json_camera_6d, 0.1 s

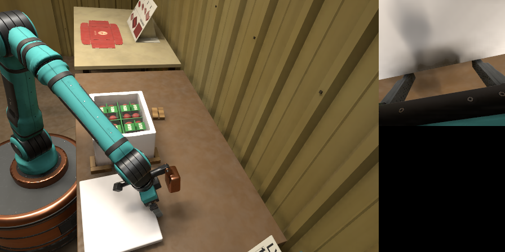R -125 263 876, 18 65 74, -36 -66 66, 110. Base. Camera 810, 15 -74 -65
{"arm": {"position": [-0.125, 0.263, 0.876], "rotation": [-0.916, 0.385, -0.118, -0.361, -0.657, 0.662], "gripper": 0.110}, "base": [0.000, 0.000, 0.000]}

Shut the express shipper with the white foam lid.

{"arm": {"position": [-0.172, 0.273, 0.853], "rotation": [-0.926, 0.364, -0.099, -0.330, -0.655, 0.680], "gripper": 0.110}, "base": [0.000, 0.000, 0.000]}
